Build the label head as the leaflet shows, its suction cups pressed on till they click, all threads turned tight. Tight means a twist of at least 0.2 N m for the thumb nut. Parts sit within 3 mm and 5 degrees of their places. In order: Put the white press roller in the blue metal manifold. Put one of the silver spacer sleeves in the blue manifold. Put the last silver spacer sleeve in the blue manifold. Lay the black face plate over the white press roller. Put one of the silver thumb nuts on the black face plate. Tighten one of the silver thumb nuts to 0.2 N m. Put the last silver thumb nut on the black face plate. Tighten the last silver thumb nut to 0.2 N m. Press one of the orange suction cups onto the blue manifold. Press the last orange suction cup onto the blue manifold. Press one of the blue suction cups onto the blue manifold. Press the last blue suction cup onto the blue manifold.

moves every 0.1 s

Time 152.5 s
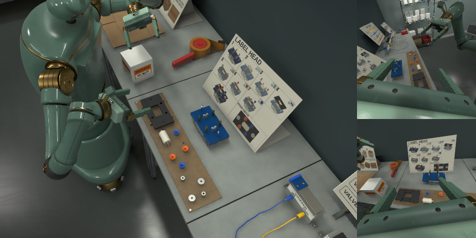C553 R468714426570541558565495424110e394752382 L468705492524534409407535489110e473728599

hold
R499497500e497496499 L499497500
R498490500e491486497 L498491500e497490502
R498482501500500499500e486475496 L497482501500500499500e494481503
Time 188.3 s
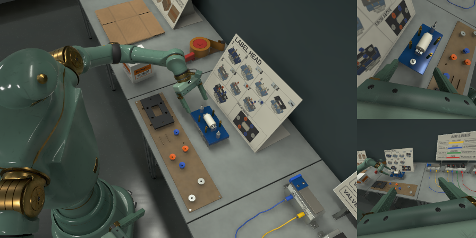C553 R492686307566541563570495429110e407713254 L520762459541580456427501432106e431732510

L451499513501510501500
L450503513501510502500
L450505513502510502500e460476520
L450507513502510502500e460477516
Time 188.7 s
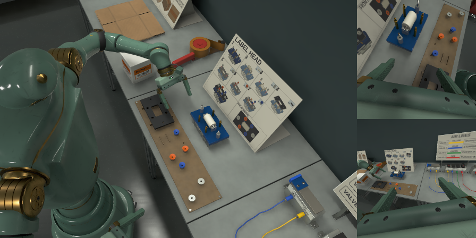C553 R492686307566541563570495429110e407713254 L499763465534581452418501443110e414722519

L450509512501510502500e460479512
L452511511501510502500e460487506
L456512510502509501500e464497499
L467512507501507501500
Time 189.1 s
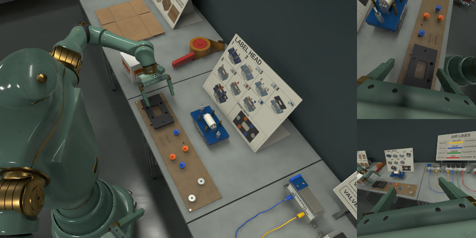C553 R492686307566541563570495429110e407713254 L478767470526582450411501455110e395718522

L479511503501505501500
L490507501
hold
L499501500500500501500
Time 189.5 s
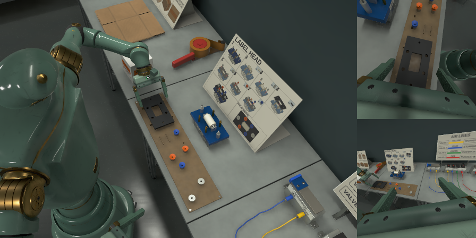C553 R492686307566541563570495429110e407713254 L474770470524583449409501458110e393718521

hold
hold
hold
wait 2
L502508497
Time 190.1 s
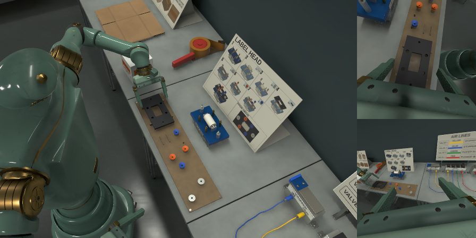C553 R492686307566541563570495429110e407713254 L474770470524583449409500458110e393718521

L504518494
L506523492
L505522491
L504519492
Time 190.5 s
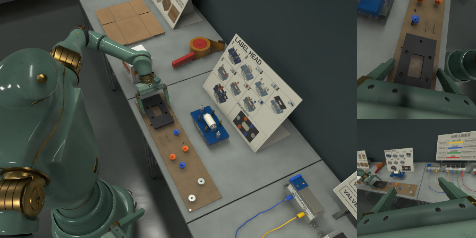C553 R492686307566541563570495429110e407713254 L477779466523583449409500458110e397721521

L503516493
L502509496
L501503498
hold
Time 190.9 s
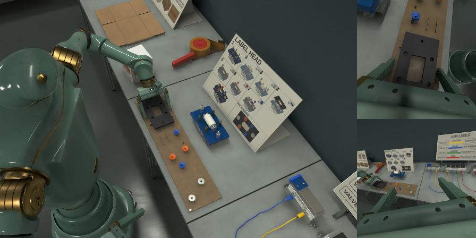C553 R492686307566541563570495429110e407713254 L477783465523583449409500458110e399723520

L499500500
hold
L500500500500500500460
L500499500500500500460
L500499500500500500460
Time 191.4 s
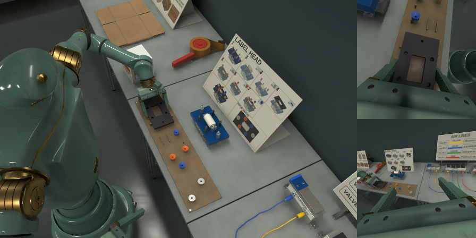C553 R492686307566541563570495429110e407713254 L477783465523583449409500458093e399724520

L499499500500500500490
L500497500500500500490
L501488499500500500490
L504477497
